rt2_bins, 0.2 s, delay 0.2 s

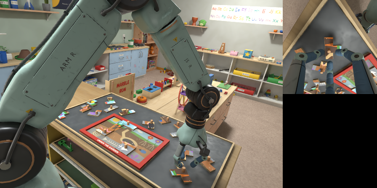R -239 -415 66, 2 0 -100, 97 26 2, 35, tips 0 -26 146, 22 12 146, -22 13 146. Base. Camera -388 97 511, 53 -76 -39, -80 -60 8

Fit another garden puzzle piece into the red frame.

0 128 128 127 129 127 126 192 128 128 128 128 128 128 128 128 128 128 128 128
